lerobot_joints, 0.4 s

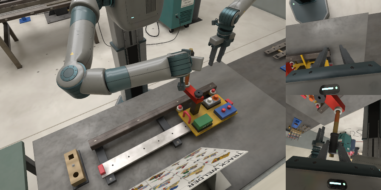R joints 71 32 -73 102 -54 71 111, 474 28 338, -49 69 -53, -79 -61 -6, 34. L joints 90 59 -111 134 74 -75 75, 424 284 177, 0 0 -100, 4 100 0, 50. Torso joints 831. Base. Camera 926 -448 835, -58 30 -76, 51 86 -5
{"right_j1.pos": 70.8, "right_j2.pos": 32.3, "right_j3.pos": -72.8, "right_j4.pos": 101.8, "right_j5.pos": -54.0, "right_j6.pos": 70.7, "right_j7.pos": 111.2, "right_grip.pos": 26, "left_j1.pos": 89.7, "left_j2.pos": 58.9, "left_j3.pos": -110.9, "left_j4.pos": 134.2, "left_j5.pos": 74.4, "left_j6.pos": -75.1, "left_j7.pos": 75.2, "left_grip.pos": 39, "t1.pos": 830.5, "forward.pos": 0.0, "left.pos": 0.0, "turn_left.pos": 0.0}

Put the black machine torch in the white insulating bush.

{"right_j1.pos": 67.7, "right_j2.pos": 31.9, "right_j3.pos": -74.0, "right_j4.pos": 99.9, "right_j5.pos": -55.7, "right_j6.pos": 70.0, "right_j7.pos": 107.7, "right_grip.pos": 0, "left_j1.pos": 89.7, "left_j2.pos": 58.9, "left_j3.pos": -110.9, "left_j4.pos": 134.2, "left_j5.pos": 74.4, "left_j6.pos": -75.1, "left_j7.pos": 75.2, "left_grip.pos": 39, "t1.pos": 830.6, "forward.pos": -0.1, "left.pos": -0.1, "turn_left.pos": 0.0}
